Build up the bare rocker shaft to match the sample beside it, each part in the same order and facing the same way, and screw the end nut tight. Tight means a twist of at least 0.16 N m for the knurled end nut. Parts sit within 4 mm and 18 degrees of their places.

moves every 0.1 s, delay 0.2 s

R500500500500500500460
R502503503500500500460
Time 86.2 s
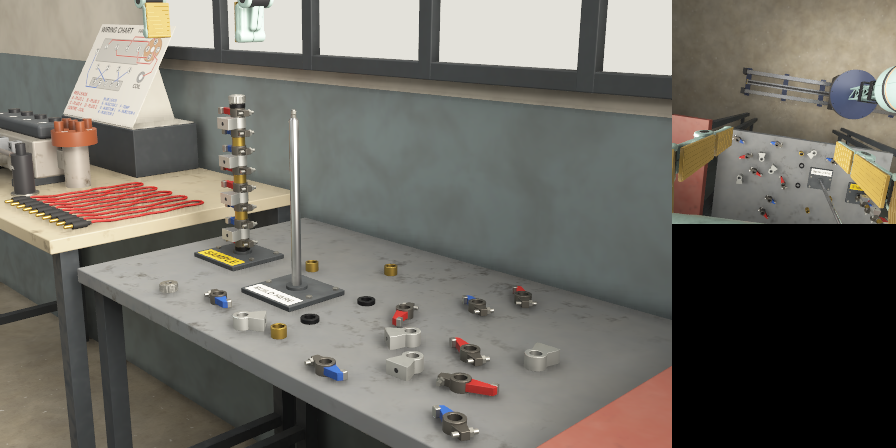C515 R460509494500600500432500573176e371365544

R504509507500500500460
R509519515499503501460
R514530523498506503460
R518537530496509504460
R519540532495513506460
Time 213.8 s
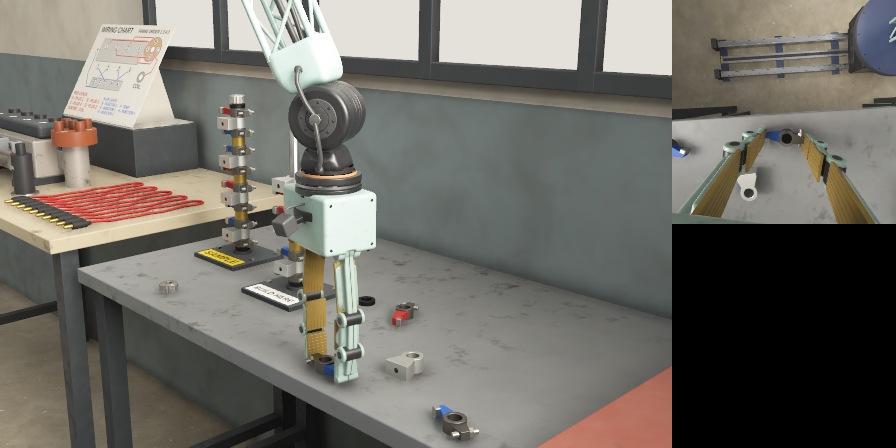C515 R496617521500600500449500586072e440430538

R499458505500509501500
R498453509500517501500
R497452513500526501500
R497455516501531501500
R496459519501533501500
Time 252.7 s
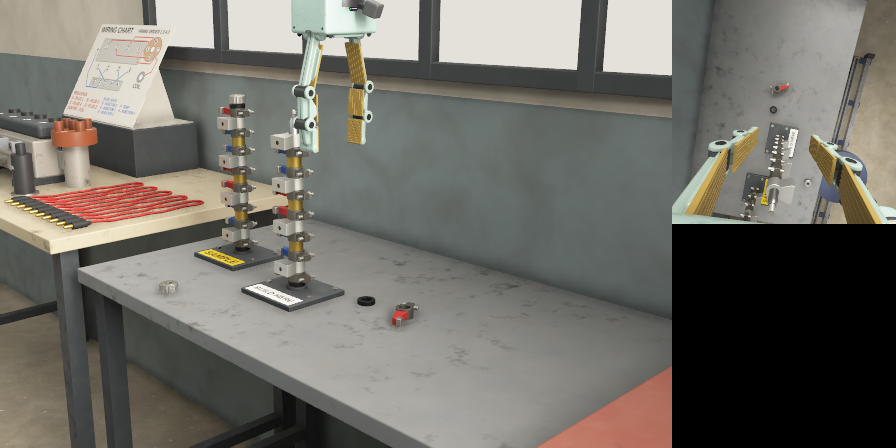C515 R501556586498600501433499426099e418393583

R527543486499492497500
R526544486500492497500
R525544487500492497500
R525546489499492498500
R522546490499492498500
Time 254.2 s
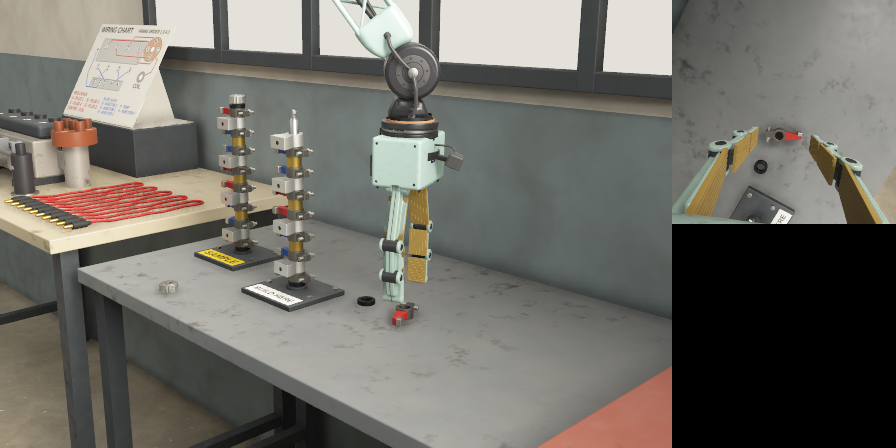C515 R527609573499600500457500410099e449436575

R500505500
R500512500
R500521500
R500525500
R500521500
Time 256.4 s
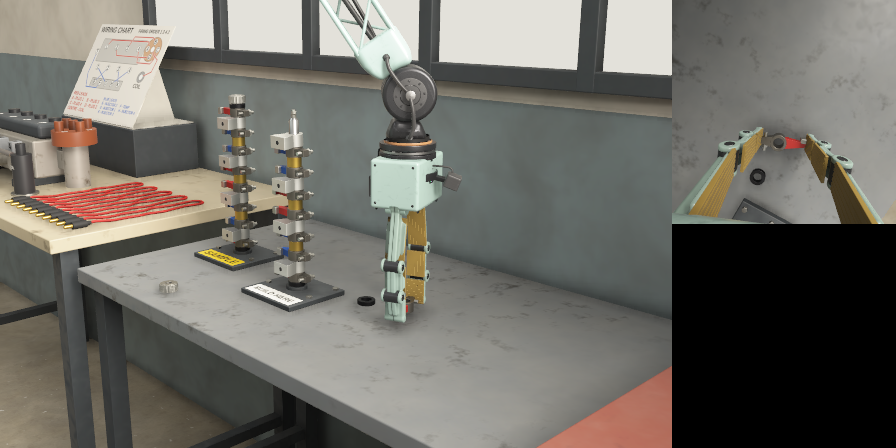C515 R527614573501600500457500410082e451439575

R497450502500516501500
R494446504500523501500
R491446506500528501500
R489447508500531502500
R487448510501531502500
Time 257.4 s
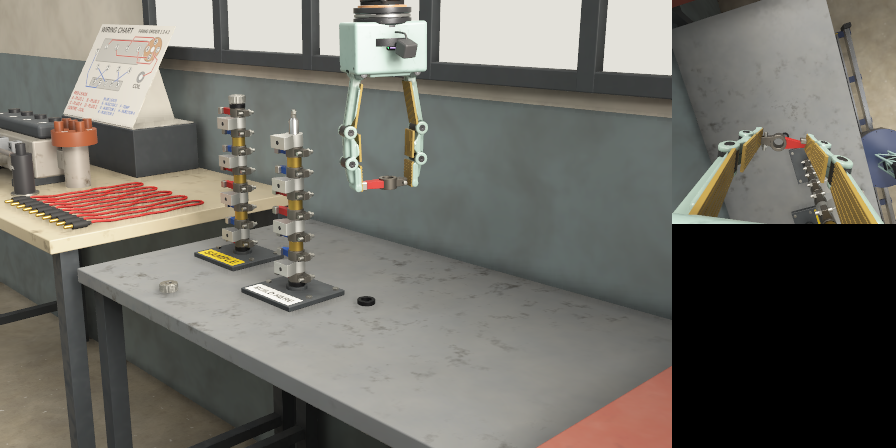C515 R516561580502600500402502481082e424399581

R477455518501531502500
R473457520501531502500
R470460522501531502500
R465467525501531502500
R463474528501530502500
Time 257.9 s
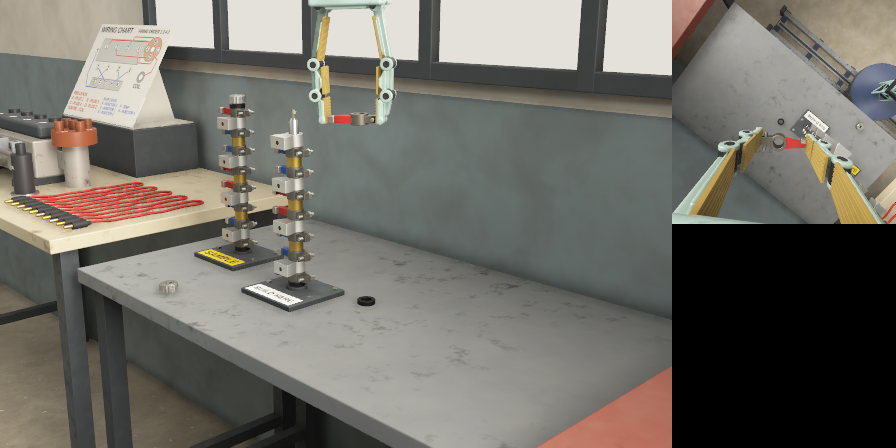C515 R504539589502600500406502533082e409385584

R462486529500526502500
R463496527501520503500
R469506522501512502500
R477510516501505502500
R485510511
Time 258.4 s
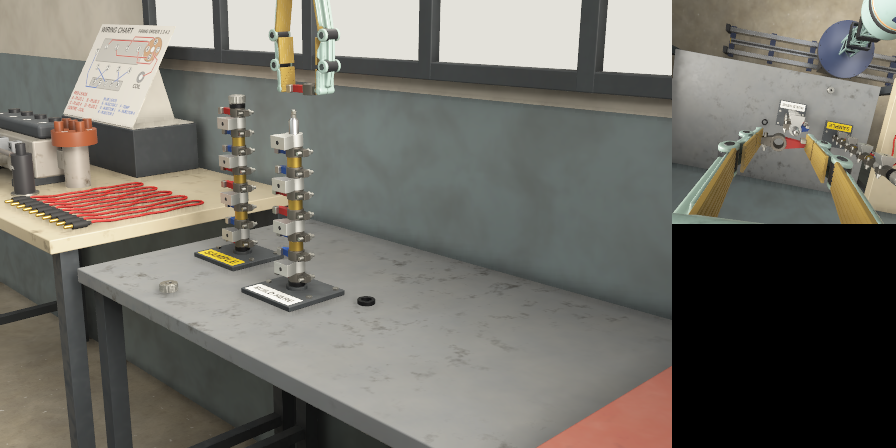C515 R482531604502600499432502573082e390372592

R492507507
hold
R499501500
hold
hold
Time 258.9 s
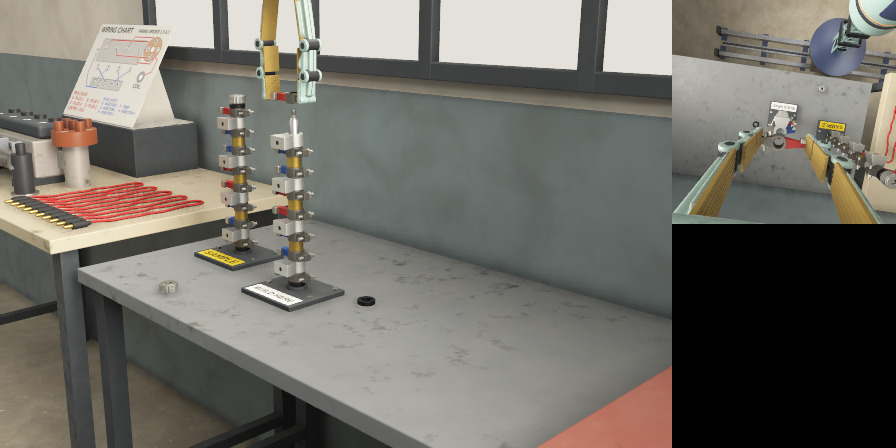C515 R478534607500600500433500574082e390372594

R499503500
R499507500
R500511500
R500511500
R500511500
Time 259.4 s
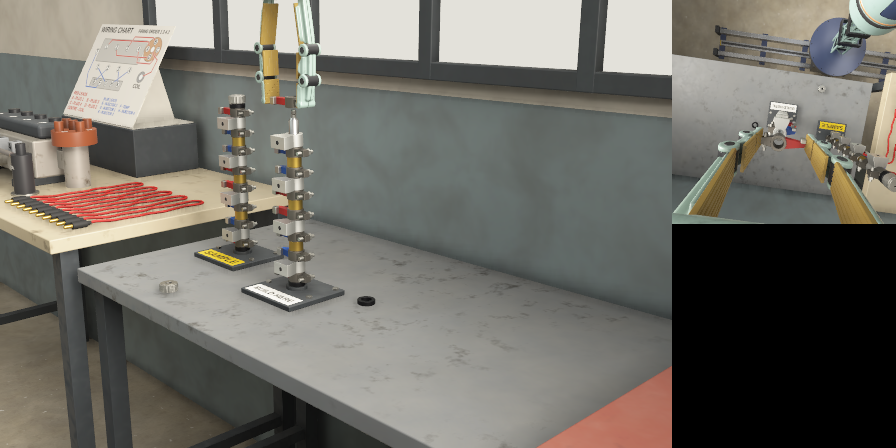C515 R478536607500600500433500574082e391372594

R500512500
R500515500
R500517500
R500514500
R500508500
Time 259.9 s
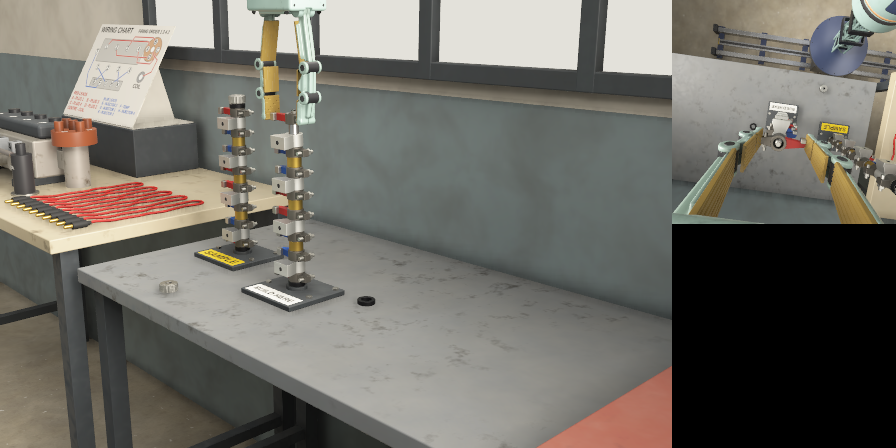C515 R478545607500600500433500574082e396376595

hold
R500501500
hold
hold
R500501500500501500517
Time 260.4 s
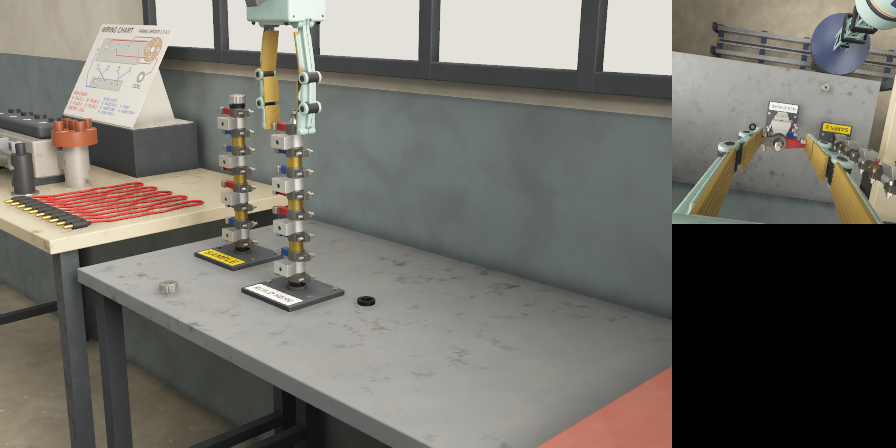C515 R478547607500600500433500574082e398377595

hold
R500501500500500500500
hold
hold
hold
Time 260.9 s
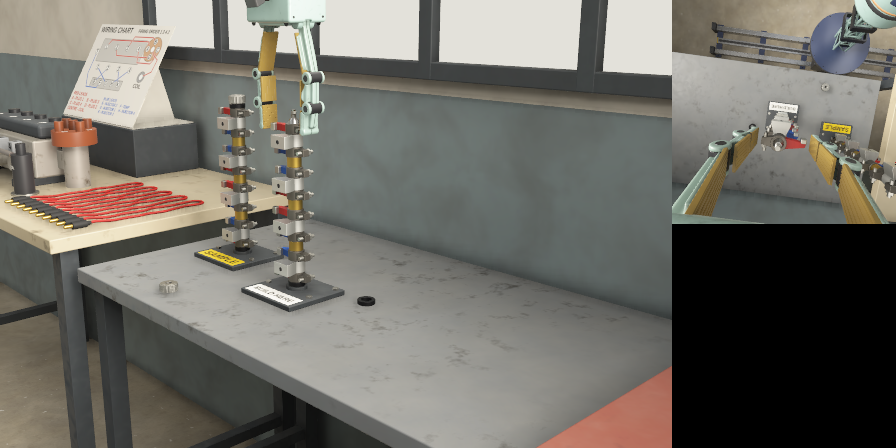C515 R478547607500600500433500574099e398377595

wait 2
R501493501
R503486502
R506481506
R511481510500500500460
R522483518500500500460
R532490524500500500460
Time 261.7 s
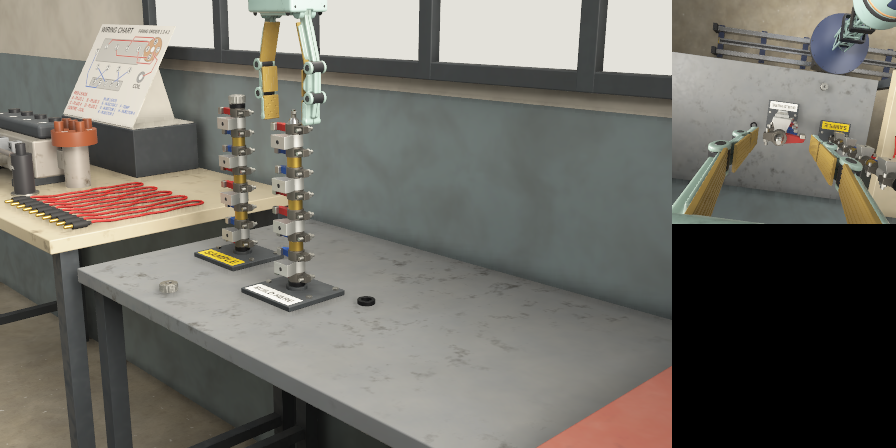C515 R479542608500600500433500574099e395375595

R540507523500500501460
R544523516500500500464
R544534507
R541539500
R537543494
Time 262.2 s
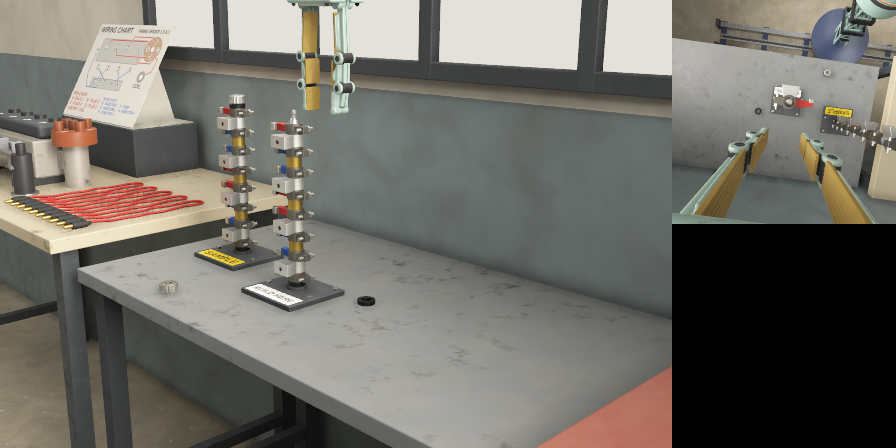C515 R496541619499600499433500574055e406384601

R534546489
R528547484
R521548480
R511548474
R503547470
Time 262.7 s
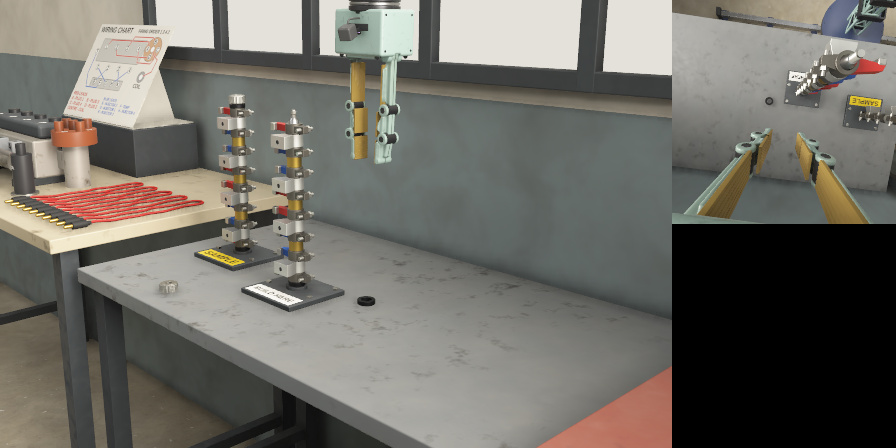C515 R517566614498600500433499574047e430408600

R494546468
R488546467
R486544471
R487542476
R491536484
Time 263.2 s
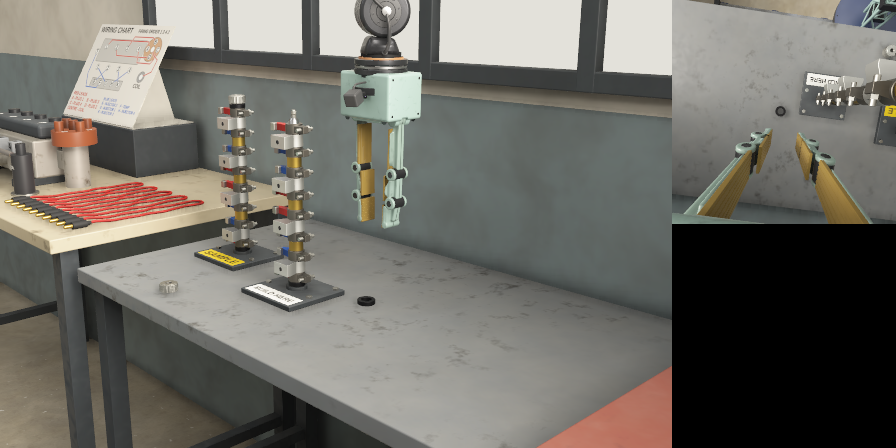C515 R516589600499600500433499574047e438417592

R493530490
R497521496
R499513498
R500506499
R500501500
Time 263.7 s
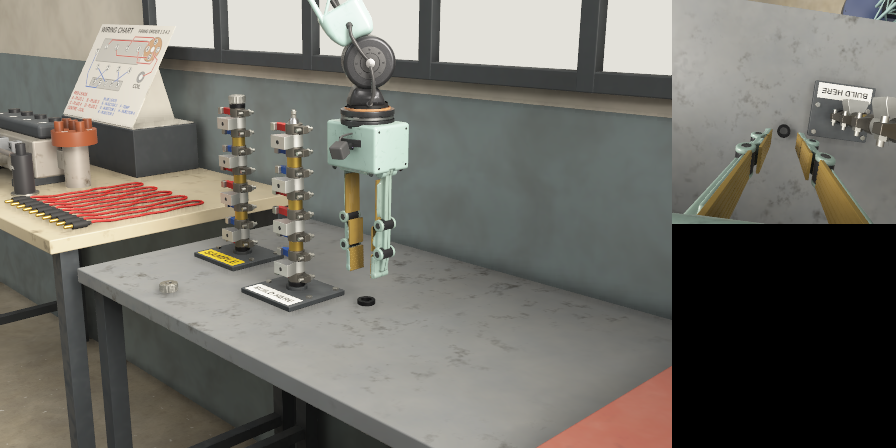C515 R512608592500600500433500574047e444427588

hold
hold
R500505500
R500512500
R500521500
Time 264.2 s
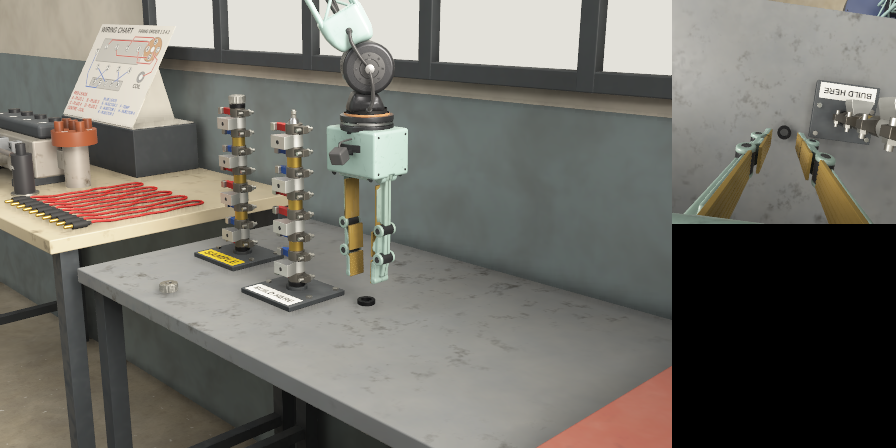C515 R512609592500600500433500574047e444427588

R500525500
R500521500
R500512500
R499505500
hold
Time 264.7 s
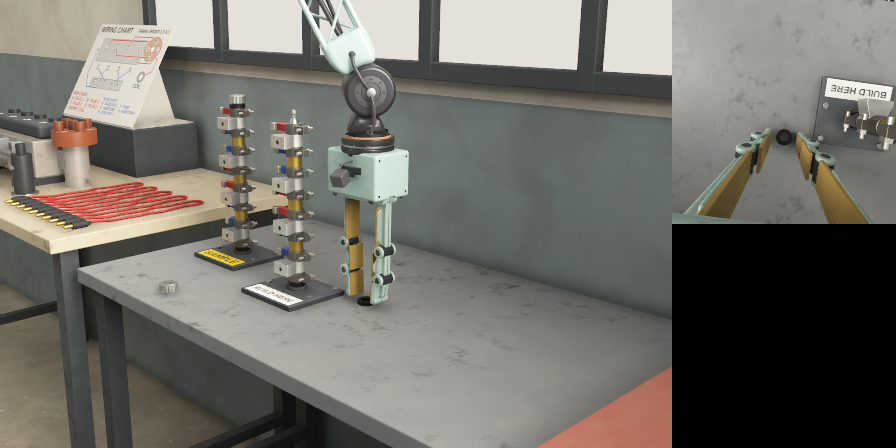C515 R512619592500600500433500574047e449435588

hold
hold
R501500500500500500475
hold
R500500500
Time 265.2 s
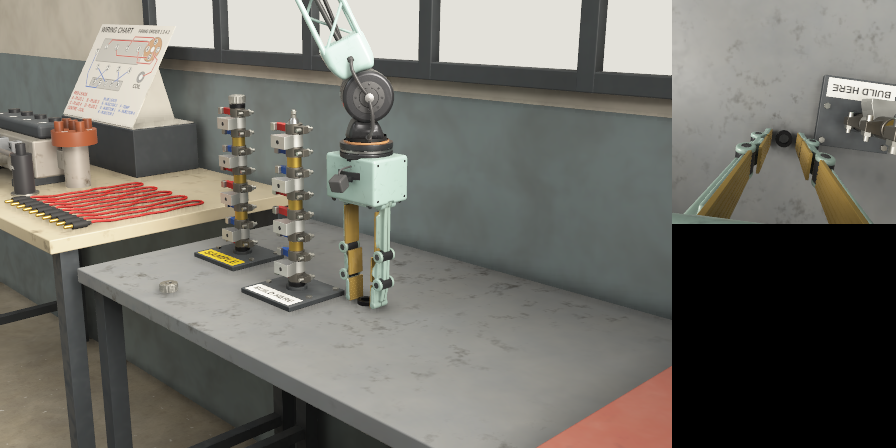C515 R512620592500600500433500574047e449435588

hold
hold
hold
R500499500500500500490
R500493500500500500490
R500485500
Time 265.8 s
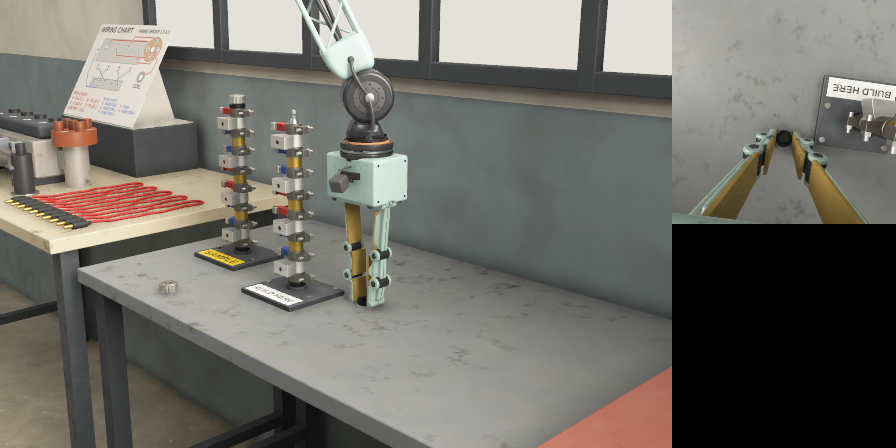C515 R512620592500600500433500574030e449435588

R500475500
R500467500
R500456500
R499449500
R499446500
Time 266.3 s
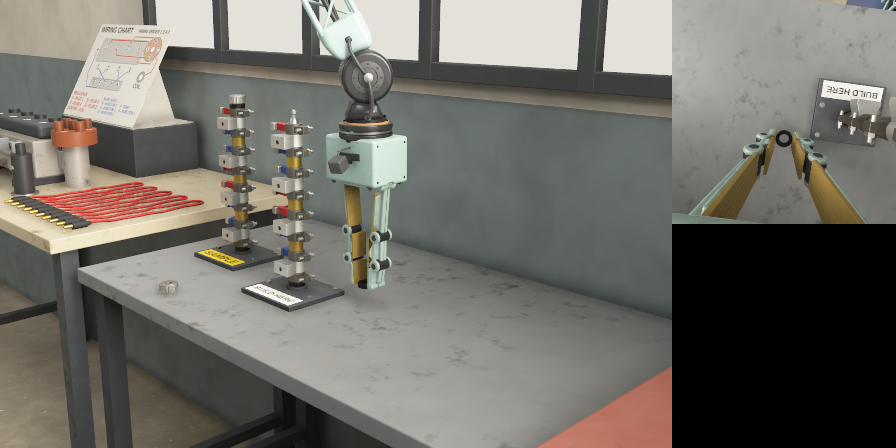C515 R512610592501600500433501574030e445427588

R499445501
R499445501
R499445501
R499445501
R498445501
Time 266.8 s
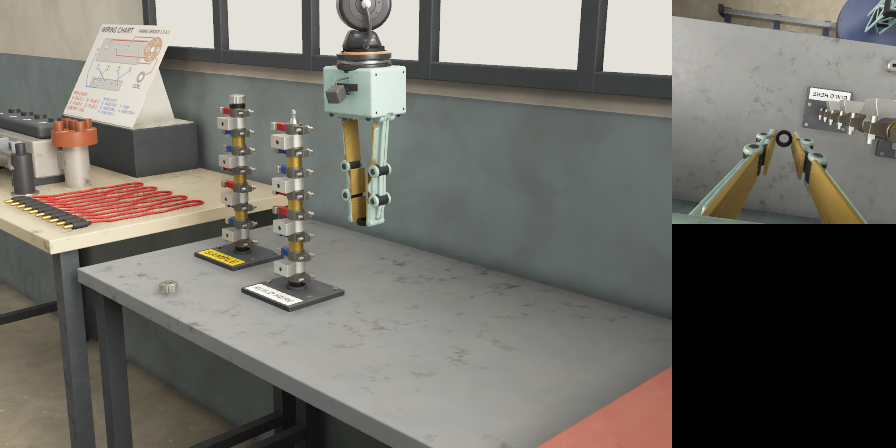C515 R511578592502600500433501574030e429404587

R495445502
R492447504
R488447506
R483449508
R474456512
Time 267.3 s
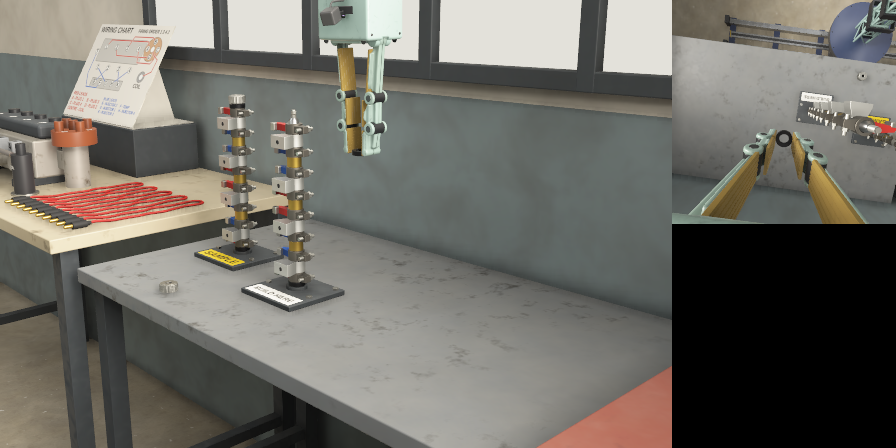C515 R509551593502600500433501574030e416391587

R466465516
R461479519
R459492520
R466505517
R474511513
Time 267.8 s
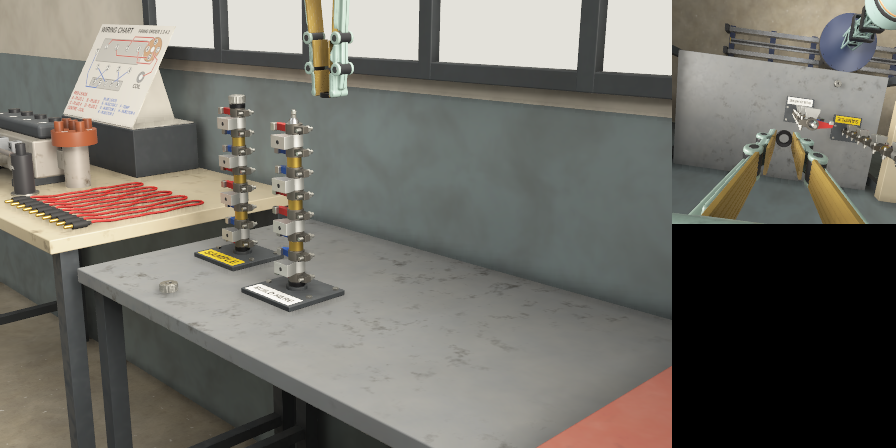C515 R493530600502600500433502574030e397376590

R483511508
R490507504
R496503502
R499502501
hold
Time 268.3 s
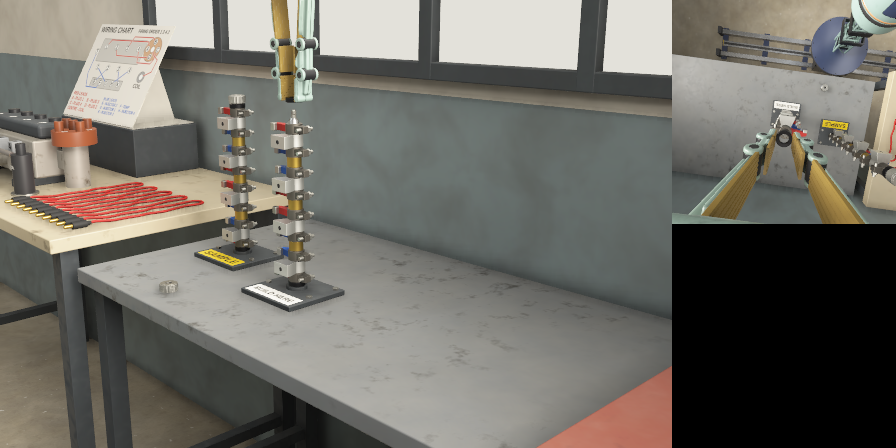C515 R480534606501600500433501574030e391372593

hold
R501504500
R501508500
R501511500
R500511500
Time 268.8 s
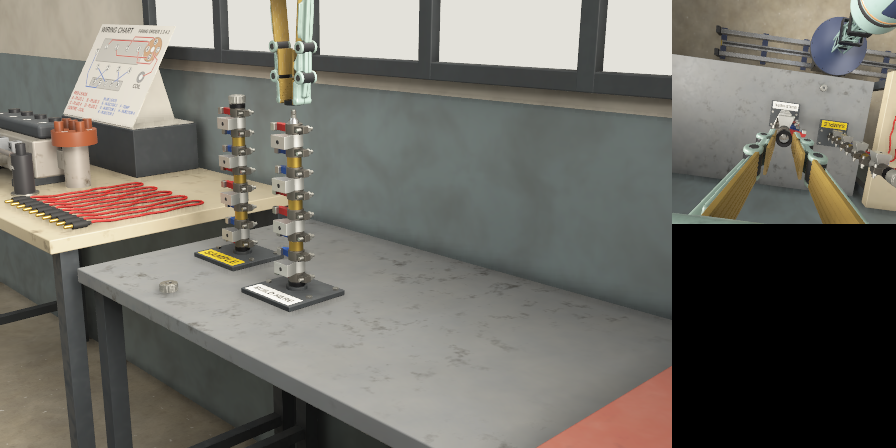C515 R481535606500600500433500574030e392373593

R500511500
R500511500
R500510500
R499508500
hold
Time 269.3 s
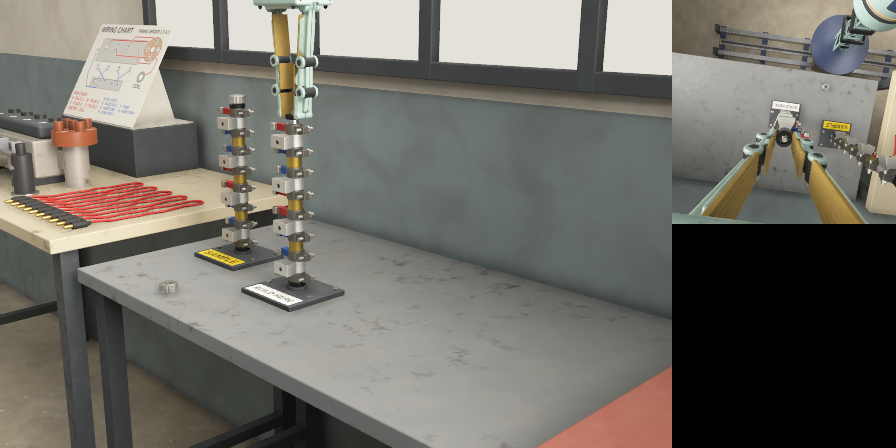C515 R481541606500600500433500574030e396375594

hold
hold
R501501500500500500517
hold
hold
hold
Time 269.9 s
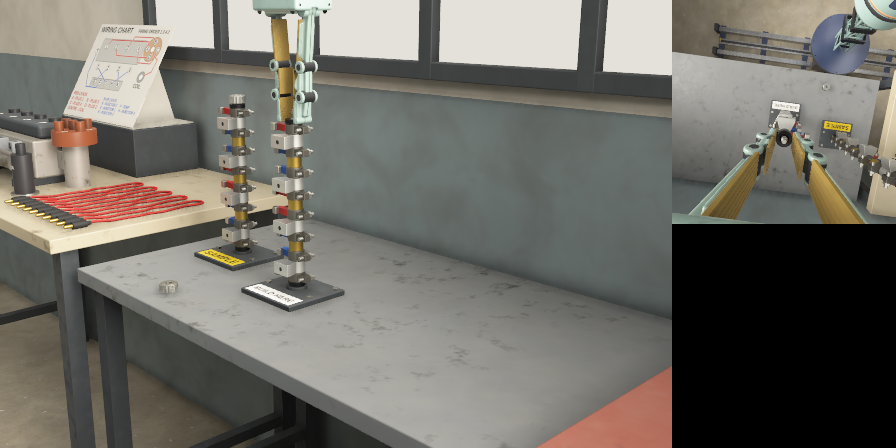C515 R481543606500600500433500574031e397376594

hold
hold
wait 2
R499493500
R497486498
R493481495
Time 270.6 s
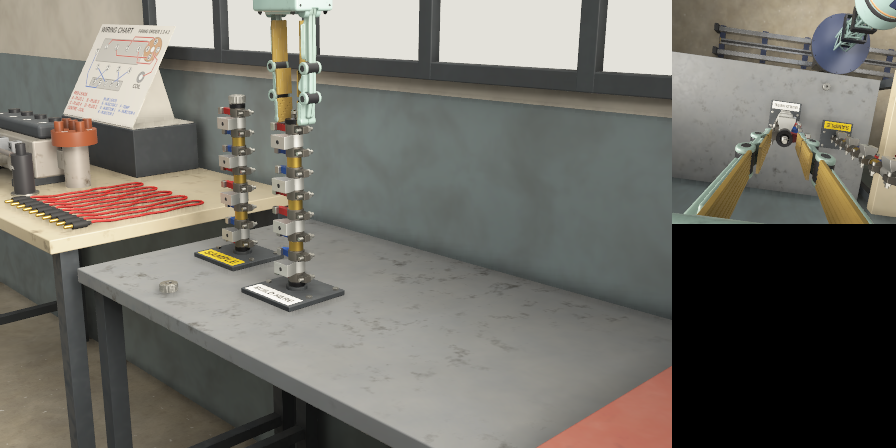C515 R481542606500600500433500574048e396375594

R488481490500500500503
R478485482
R469491477500499501500
R462510483500497501500
R461528493500494501500
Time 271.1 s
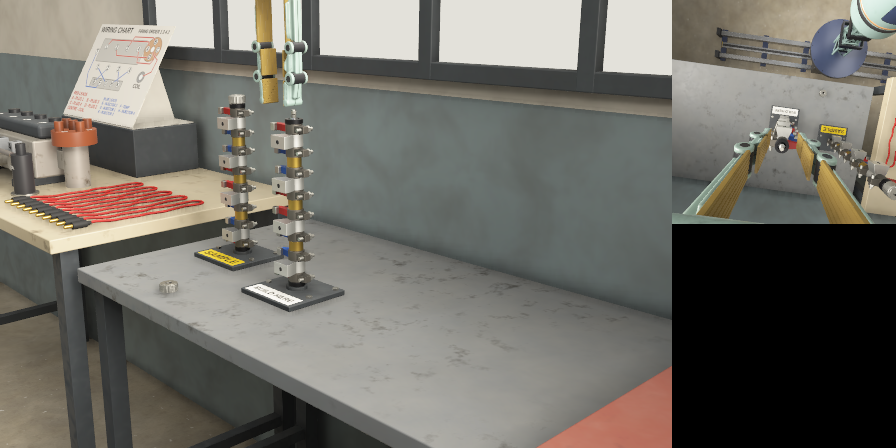C515 R471534599501600500433500574051e385368589

R462540501499491501500
R464542505499490501500
R466542509499490501500
R467543510500490501500
R468544510500490501500
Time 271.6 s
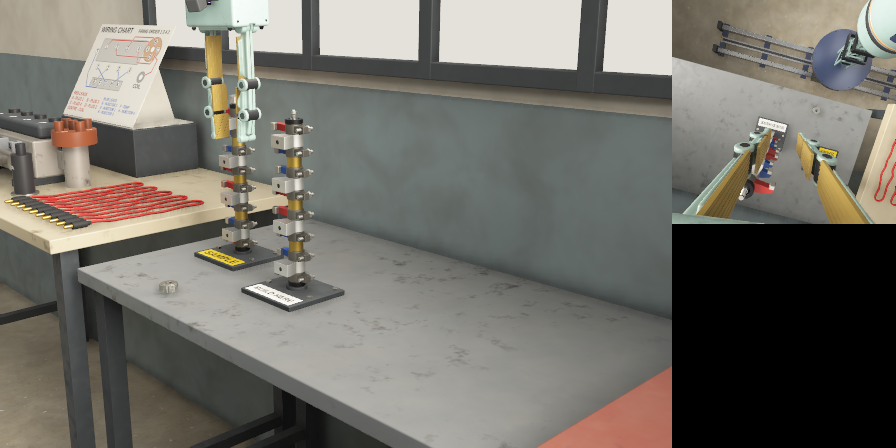C515 R453551599501600500423501564051e385368590

R469544510500490501500
R470545511500489501500
R470545510500490501500
R472546510501490500500
R474546510501490500500
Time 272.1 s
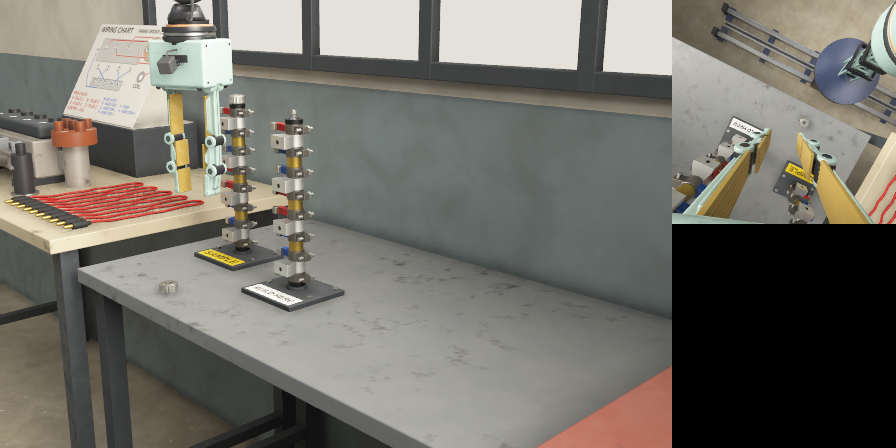C515 R434578605500600499411500546051e402380599

R477546508500491500500
R480544508500492500500
R485537505500495500500
R491530504500497500500
R496520502
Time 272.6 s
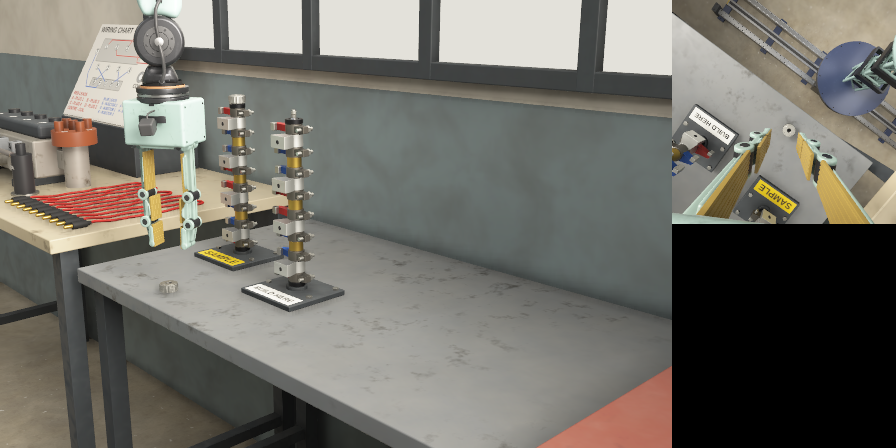C515 R423602609500600500405501532051e421400609

R498512501
R499505500
hold
hold
hold
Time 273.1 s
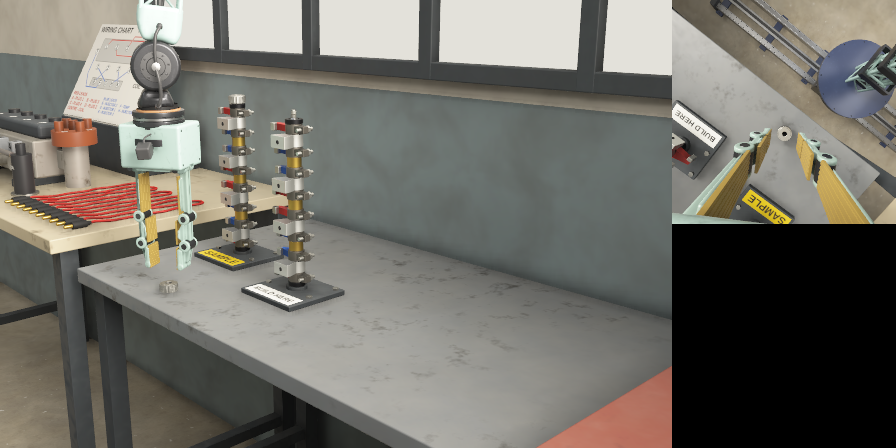C515 R422609610500600500405500530051e426406611

R500506500
R500512500
R500520500
R499524500
R500521500
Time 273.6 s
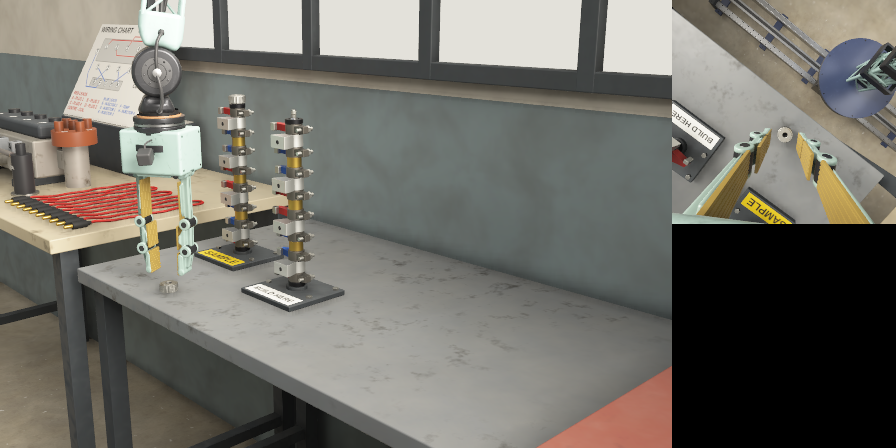C515 R422613610500600500405500530051e430411612

R500513500
hold
R500501500
hold
hold
